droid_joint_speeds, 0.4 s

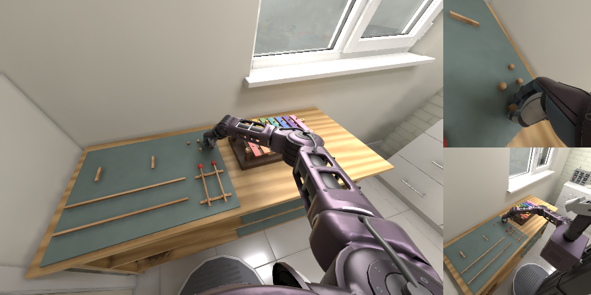R joints 72 29 -87 70 70 -43 13, 624 -76 23, 0 0 -100, 84 55 0, 10, tips 13 28 104, 20 51 105, 5 50 105, -8 34 55, -18 33 50. Torso joints 611. Base. Head -13 47. Camera 129 -20 551, 66 -15 -74, -22 -97 0

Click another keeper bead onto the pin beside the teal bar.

[0.18, 0.16, 0.08, 0.25, 0.02, -0.23, 0.12, 1.00, 0.000, 0.000, 0.000, 0.000, 0.000, 0.000, 0.000, 0.000, 0.000, 0.000, 0.000, -0.003, 0.001, 0.000, -0.004, 0.000, 0.000, 0.000, 0.000, 0.00, 0.00]
